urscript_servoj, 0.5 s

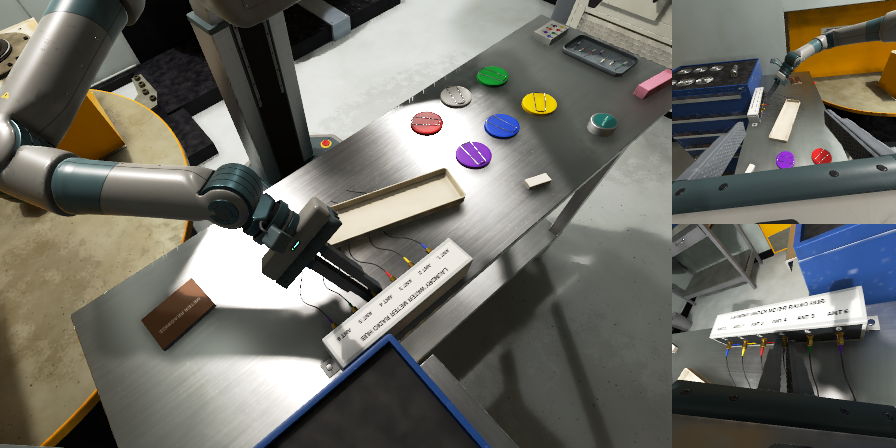R joints 63 62 -74 105 -124 40 68, 725 -315 34, 67 33 -67, -7 -86 -50, 8. L joints 59 32 -18 85 -69 96 -42, 646 162 293, -6 -92 -38, -100 4 5, 128. Torso joints 676. Camera 901 -471 600, -46 30 -84, 67 74 -10
servoj([1.0919, 1.0753, -1.2852, 1.8392, -2.1571, 0.7016, 1.1832]) # right
rq_move(239) # right
servoj([1.0299, 0.5584, -0.3183, 1.4913, -1.2077, 1.6683, -0.7332]) # left
rq_move(0) # left
set_torso([0.676])

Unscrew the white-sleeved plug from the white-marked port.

servoj([1.3368, 0.7010, -1.6304, 1.8651, -2.6488, 1.6695, 1.0742]) # right
rq_move(255) # right
servoj([1.0321, 0.5574, -0.3191, 1.4890, -1.2079, 1.6689, -0.7326]) # left
set_torso([0.675])
